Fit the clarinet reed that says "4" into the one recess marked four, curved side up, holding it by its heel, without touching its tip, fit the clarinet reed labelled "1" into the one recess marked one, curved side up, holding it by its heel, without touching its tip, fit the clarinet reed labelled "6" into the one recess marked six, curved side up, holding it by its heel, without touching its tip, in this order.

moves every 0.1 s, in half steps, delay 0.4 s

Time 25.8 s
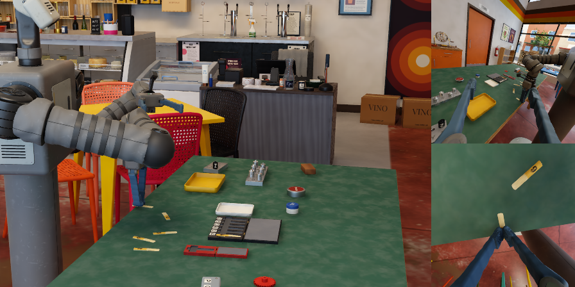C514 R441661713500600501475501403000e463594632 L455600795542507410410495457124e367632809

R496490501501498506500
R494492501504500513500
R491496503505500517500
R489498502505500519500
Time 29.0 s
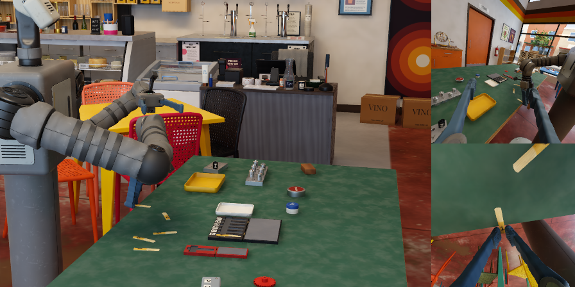C514 R435661714473596507476500403011e461603627 L455600795542507410410495457124e367632809

R579462447501498504500
R592474439501496504500e507468440
R602486431
R606496428499496504500
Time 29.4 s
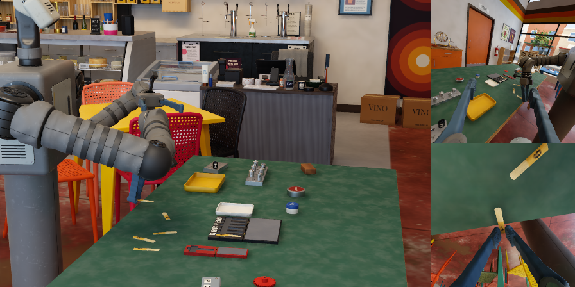C514 R438656712473596507476500403011e462599624 L455600795542507410410495457124e367632809

R610498428
R610500428501496504500
R608498428
R609498426502496502500
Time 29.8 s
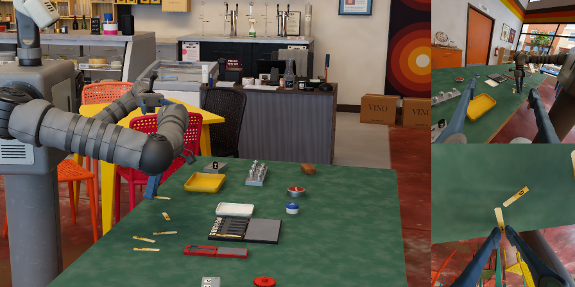C514 R451651704471595507477500403011e464593615 L455600795542507410410495457124e367632809

R609498426500496502500
R608500428
R606502430500498502500
R599506434500498502500
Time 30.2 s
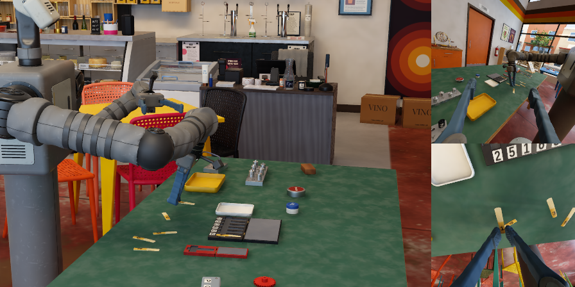C514 R472650690468594507479500402011e464588607 L455600795542507410410495457124e367632809

R590512441500496502500
R569516454
R551518466
R528514481
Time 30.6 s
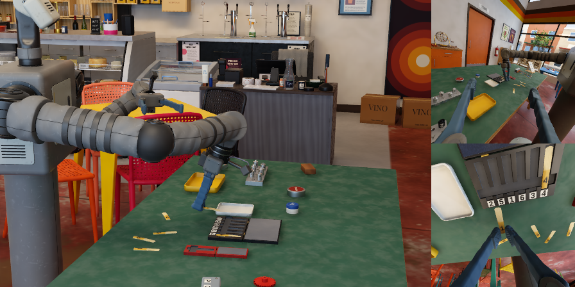C514 R491650677466594507481500402011e465582605 L455600795542507410410495457124e367632809

hold
hold
hold
hold
